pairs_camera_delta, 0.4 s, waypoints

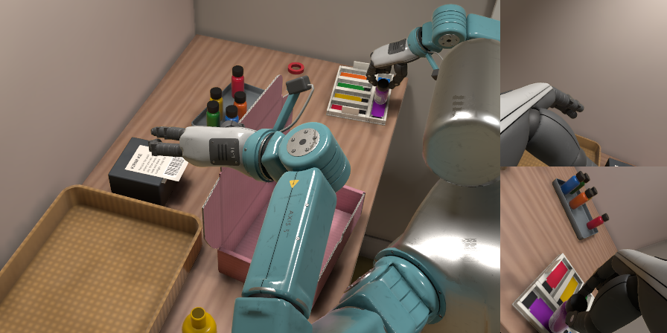R 307 -192 1459, 6 50 86, -96 -19 18, 10, tips 15 30 124, 15 65 125, 6 45 63. L -73 -48 897, -23 -19 95, 97 -11 22, 96, tips 15 12 123, 21 -106 124, 4 -106 125. Base. Camera 960, 1 -72 -69

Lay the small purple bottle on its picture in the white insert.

R: position x=-11 y=+51 z=-1 rotation rx=+0.1 ry=+0.0 rz=+0.1 grip=-10 thumb thumb_x=+0 thumb_y=+4 thumb_z=-1 index index_x=+0 index_y=-4 index_z=-1 middle middle_x=+0 middle_y=-1 middle_z=+3 | L: position x=+0 y=+0 z=+0 | base forward=+0 left=+0 turn_left=+0.0
